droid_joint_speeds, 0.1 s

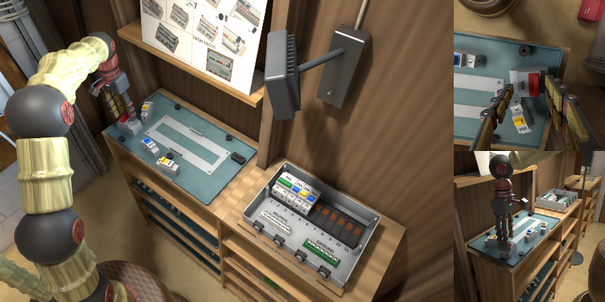R joints -37 17 21 74 0 67 30, 542 382 90, 0 0 -100, -11 99 0, 55. Torso joints 14. Base. Camera 65 -386 919, 51 35 -79, 55 -84 -1

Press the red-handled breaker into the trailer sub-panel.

[0.00, 0.03, 0.06, 0.04, 0.00, -0.13, 0.00, 0.58, 0.000, 0.000, 0.000, 0.00]
